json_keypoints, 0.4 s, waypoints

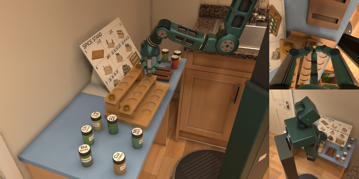R 348 266 97, 0 -1 -100, -92 -39 1, 10, tips 0 -12 153, 12 7 152, -12 7 152. Base. Camera -497 797 680, 73 -38 -57, -48 -88 -3
{"arm": {"points": [348.1, 267.0, 216.8, 361.7, 271.4, 96.7, 334.4, 259.9, 96.9], "thumb": [0.0, -11.9, 152.5], "index": [11.6, 6.7, 151.7], "middle": [-12.2, 7.0, 151.7]}, "base": [0.0, 0.0, 0.000]}

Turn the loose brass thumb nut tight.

{"arm": {"points": [348.2, 265.9, 207.7, 362.9, 264.8, 87.6, 332.9, 266.4, 87.7], "thumb": [0.0, -11.7, 152.5], "index": [11.9, 6.7, 151.8], "middle": [-12.5, 7.1, 151.8]}, "base": [0.2, 0.0, 0.000]}
